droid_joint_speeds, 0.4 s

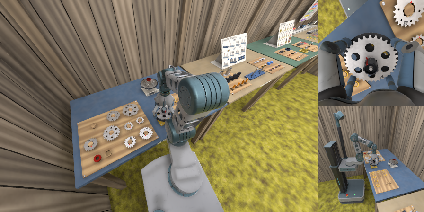R joints 9 -8 -18 141 0 57 -24, 438 -27 89, 0 0 -100, 92 40 0, 135, tips 0 -77 158, 77 0 158, 0 77 158, -77 0 158. Torso joints 551. Base. Camera 14 140 673, 62 -19 -76, -30 -95 0

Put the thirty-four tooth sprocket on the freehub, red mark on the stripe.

[0.00, 0.00, 0.01, 0.00, 0.00, 0.00, 0.00, 0.13, 0.000, -0.018, -0.001, 0.027, 0.003, -0.003, 0.003, 0.026, -0.003, -0.028, 0.003, -0.003, 0.000, 0.000, 0.000, 0.000]
